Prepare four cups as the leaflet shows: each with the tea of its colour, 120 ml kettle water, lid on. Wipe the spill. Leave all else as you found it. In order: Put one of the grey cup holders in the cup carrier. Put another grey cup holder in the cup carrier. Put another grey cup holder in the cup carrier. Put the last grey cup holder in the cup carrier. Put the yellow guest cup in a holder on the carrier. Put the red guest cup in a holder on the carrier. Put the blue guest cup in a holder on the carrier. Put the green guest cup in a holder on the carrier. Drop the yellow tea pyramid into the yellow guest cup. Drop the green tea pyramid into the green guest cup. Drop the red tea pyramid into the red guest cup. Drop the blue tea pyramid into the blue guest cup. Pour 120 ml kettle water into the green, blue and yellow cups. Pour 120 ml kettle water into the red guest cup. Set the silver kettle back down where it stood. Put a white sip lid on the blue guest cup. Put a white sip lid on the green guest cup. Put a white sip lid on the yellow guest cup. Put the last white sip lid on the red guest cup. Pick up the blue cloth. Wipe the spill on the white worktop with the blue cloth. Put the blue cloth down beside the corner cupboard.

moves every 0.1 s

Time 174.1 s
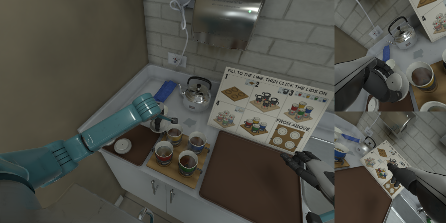C547 R594620293506597525521474594000t565595580i523580605m504584611e629563200 L495636357500600500491500400050t515487624i523422626m506421625e430602296 E525547

L555495480e546505505
L554496480e546502504
L552496481t499489499i500505499e545501501
L549497482e544499499
L542498485
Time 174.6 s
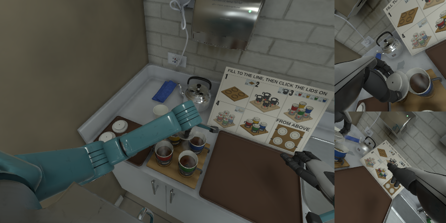C547 R594620293506597525521474594000t565595580i523580605m504584611e629563200 L523633347500600500491500400050t514487624i524422625m506421625e453603297 E525547

L532499488
L520500492
L509501497
hold
hold
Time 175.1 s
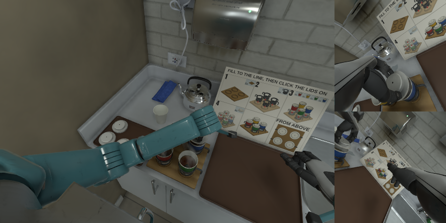C547 R594620293506597525521474594000t565595580i523580605m504584611e629563200 L532633344500600500491500400050t514487624i524422625m506421625e462602296 E525547

L499500500
hold
L501505500t502489499
L502511500
L501513500
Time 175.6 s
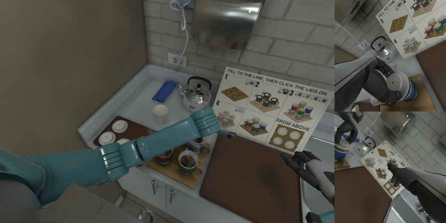C547 R594620293506597525521474594000t565595580i523580605m504584611e629563200 L532635344500600500491500400050t515487624i524422625m506421625e462603296 E525547

L501512500
L500511500
L500510500
L500511500
L500511500
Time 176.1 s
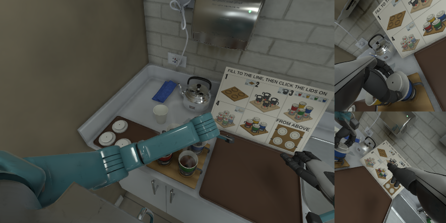C547 R594620293506597525521474594000t565595580i523580605m504584611e629563200 L533640344500600501491501400050t515487624i524422625m506422625e462604295 E525547

L499511500
hold
L499506499
L499502499
L499498499
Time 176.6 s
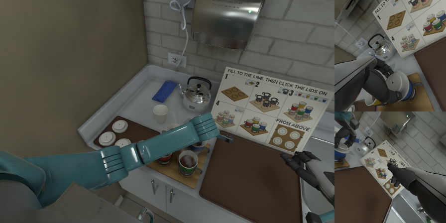C547 R594620293506597525521474594000t565595580i523580605m504584611e629563200 L533640344501600500491500400050t515487624i524422625m506422625e462604295 E525547

L500495499
L500493500
L500492501
hold
L500498500
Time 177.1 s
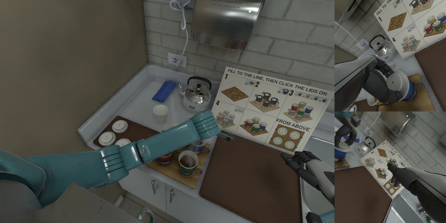C547 R594620293506597525521474594000t565595580i523580605m504584611e629563200 L533638344500600500491500400050t515487624i524422625m506422625e462603295 E525547

hold
hold
L500503500
L500505500
L500505500
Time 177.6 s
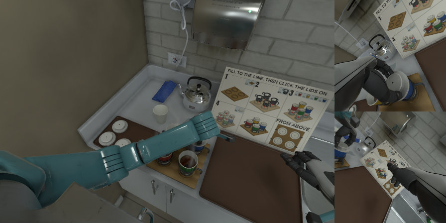C547 R594620293506597525521474594000t565595580i523580605m504584611e629563200 L533639344500600500491500400050t515487624i524422625m506422625e462604295 E525547

L501503500t500492499m500505499
L500502500t500497500i500501500m500502500
Lt500501500i500499500m500499500
Lt500501500i500498500m500498500
Lt500502500i500498500m500498500
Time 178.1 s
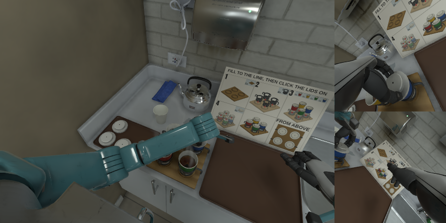C547 R594620293506597525521474594000t565595580i523580605m504584611e629563200 L533640344500600500491500400053t515489624i524421625m506421626e462604294 E525547

L500500500t500502500i500497500m500498500
Lt500502500m500498500
Lt500501500i500497500m500497500
Lt500501500i500497500m500497500
L500498500t500501500i500497500m500497500
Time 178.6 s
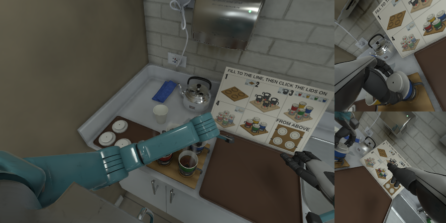C547 R594620293506597525521474594000t565595580i523580605m504584611e629563200 L533640344500600500491500400059t515491624i524417625m506417625e462604294 E525547

L500496500
L500496500
hold
hold
hold
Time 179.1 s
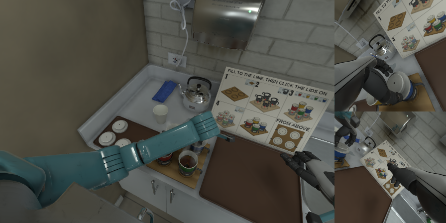C547 R594620293506597525521474594000t565595580i523580605m504584611e629563200 L533639344500600500491500400061t515491624i524415625m506415625e462604295 E525547

L492491500500499500500e493499505
L481483501500498500500
L464485503500496500500
L450493503500494500500
L442499504500493501500
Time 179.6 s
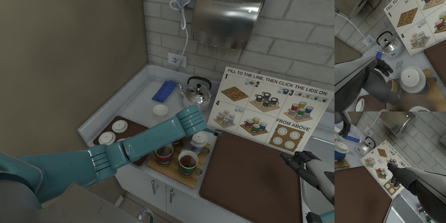C547 R593619293506597525521474594000t565595580i523580605m504584611e629563200 L519633345501600501497501400061t515491624i524415625m506415625e451605295 E525547

L440503504499492501500t500502500i500497500m500497500
L438505504499492500500t500505500i500495500m500495500e450499491
L438506504500492500500t500505500m500495500e448496489
L438506504500493501500e449493487
L438506503500493501500e451490485
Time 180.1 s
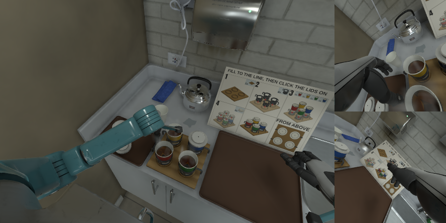C547 R594620293506597525521474594000t565595580i523580605m504584611e629563200 L490635347501600501509501400070t515496624i524411625m506410625e425604290 E525547

L439507504500492500500e453487484
L441509504500492500500e456484484
L446513504499493501500
L452518503500494501500
L461525502500496500500
